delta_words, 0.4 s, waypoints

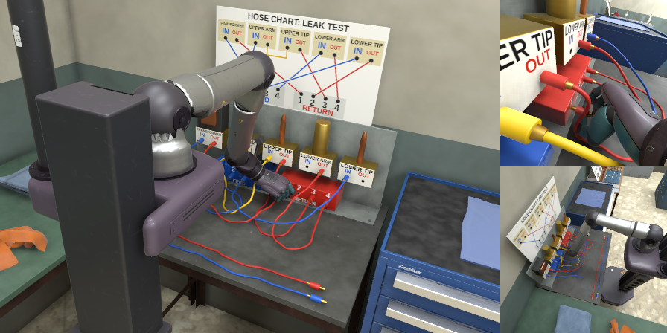R 147 777 1255, 26 89 38, 89 -7 -45, 3, tips 18 34 106, 19 58 108, 7 45 62, -10 43 56, -22 42 51. Base. Camera 802, 2 47 88, 100 -5 0

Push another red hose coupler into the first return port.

R right 5 up 3 away 14 tipaway 6 cw 1 tipright 3 close 3t503524485i505476483m500499501r500500500l501500500
